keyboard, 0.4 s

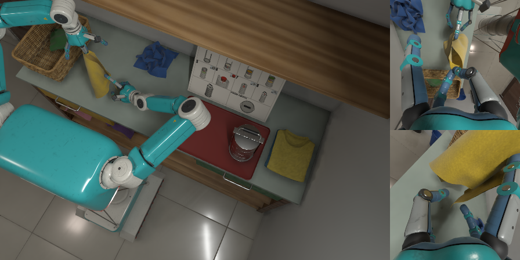R -371 1209 646, -75 42 51, 56 -1 83, 34, tips 0 -24 123, 96 0 108, 0 24 123, -90 0 114. L -427 956 679, -1 100 -1, 41 0 -91, 0, tips 0 2 122, 79 0 121, 0 -6 123, -75 0 122. Base. Camera 1330, 0 94 34, 100 0 0

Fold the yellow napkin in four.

R> a2 w3
